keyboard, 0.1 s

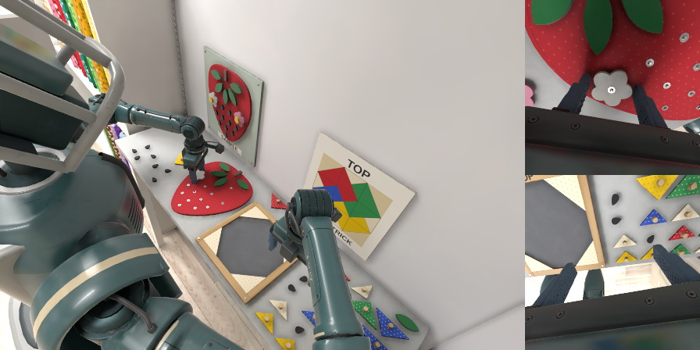R 122 574 301, 0 100 1, 72 0 -70, 110. L -174 721 713, 0 100 0, -22 0 -98, 61. Base. Camera 742, 7 70 71, 100 -9 0

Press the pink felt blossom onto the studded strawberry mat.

-
